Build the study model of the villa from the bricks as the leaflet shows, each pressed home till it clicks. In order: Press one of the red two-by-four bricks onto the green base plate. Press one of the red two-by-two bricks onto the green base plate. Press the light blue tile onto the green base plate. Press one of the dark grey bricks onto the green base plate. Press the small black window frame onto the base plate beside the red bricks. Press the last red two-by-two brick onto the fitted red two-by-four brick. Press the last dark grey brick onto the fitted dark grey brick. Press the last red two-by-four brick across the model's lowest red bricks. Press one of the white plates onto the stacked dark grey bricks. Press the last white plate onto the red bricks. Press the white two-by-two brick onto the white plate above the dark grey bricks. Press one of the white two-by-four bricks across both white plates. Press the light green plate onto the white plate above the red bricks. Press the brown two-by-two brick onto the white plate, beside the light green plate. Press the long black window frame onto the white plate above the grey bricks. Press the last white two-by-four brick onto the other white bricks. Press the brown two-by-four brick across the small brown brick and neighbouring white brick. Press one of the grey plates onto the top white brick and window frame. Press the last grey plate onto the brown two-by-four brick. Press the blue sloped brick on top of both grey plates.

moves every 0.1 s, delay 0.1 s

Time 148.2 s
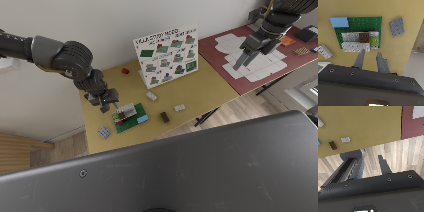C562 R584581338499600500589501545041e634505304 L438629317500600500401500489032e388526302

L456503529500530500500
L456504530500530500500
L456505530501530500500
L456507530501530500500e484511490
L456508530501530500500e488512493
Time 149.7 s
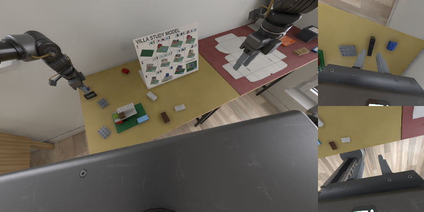C562 R584580338499600500589501545041e634505304 L390639348500600500449500586032e376540296

hold
L499512498
L498522497500499500500
L498526497
L499522500
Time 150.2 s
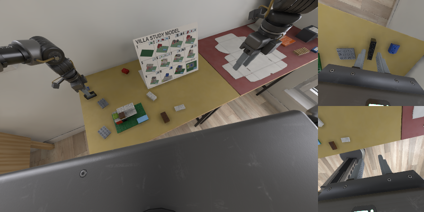C562 R584580338499600500589501545041e634505304 L390646347500600500448500586032e376545296

L499515500
L500508500
hold
hold
L500500500500500500468
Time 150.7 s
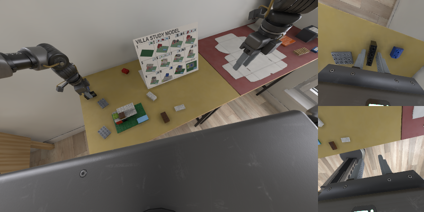C562 R584580338499600500589501545041e634505304 L389651347500600500448500586032e377548297

hold
hold
L500499499
hold
hold
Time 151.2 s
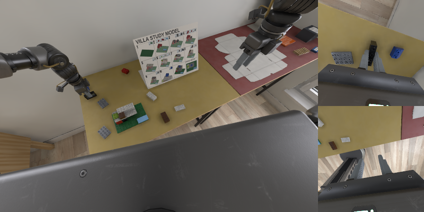C562 R584580338499600500589501545041e634505304 L389650347500600500448500586015e377548297

hold
L503487499
L508475495
L522469487
L536472479500501500500
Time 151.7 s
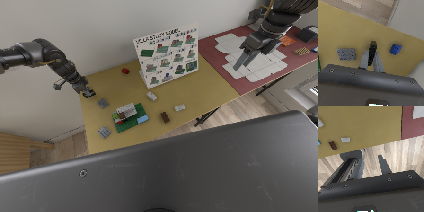C562 R584580338499600499589501545041e634505304 L394643345500600500448500586015e375542295

L545476476
L548480474500501500500
L550483475499501500500
L551484476499502500500
L552484477e521488515
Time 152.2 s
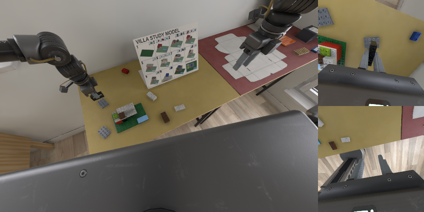C562 R584580338499600500589501545041e634505304 L418632333499600501450499587015e378536296

L552485478e525487517
L553486478499502499500
L553488477
L552490476500502500500
L551494476500502500500
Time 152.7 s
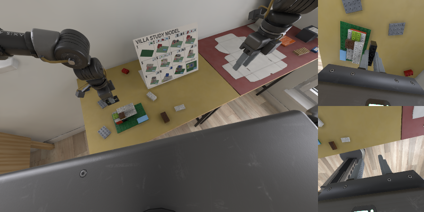C562 R584580338499600500589501545041e634505304 L445625321499600500452499588015e392531306

L548500476
L542506478
L528511484500501500500
L516513491
L506509497500501499500
